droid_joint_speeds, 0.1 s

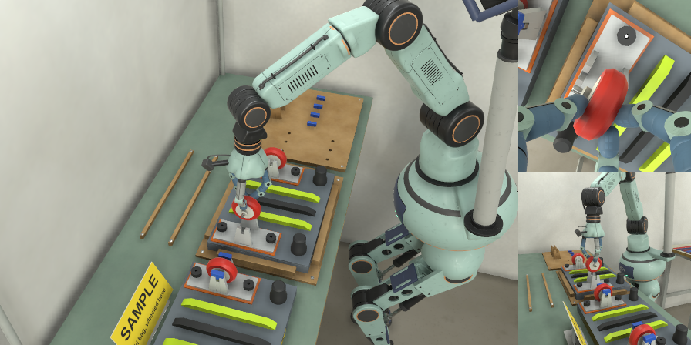R joints -27 23 88 -2 59 130, 468 245 160, 2 6 -100, -22 -97 -6, 20, tips 0 -24 146, 10 11 143, -11 11 143. Torso joints 234. Base. Camera 384 1141 1074, 5 -73 -68, -100 -7 1

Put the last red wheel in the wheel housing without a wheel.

[-0.01, 0.11, 0.01, -0.01, -0.11, 0.01, 0.96, 0.000, 0.000, 0.000, 0.000, 0.000, 0.000, 0.000, 0.000, 0.000, 0.000, 0.000, 0.000, 0.00]
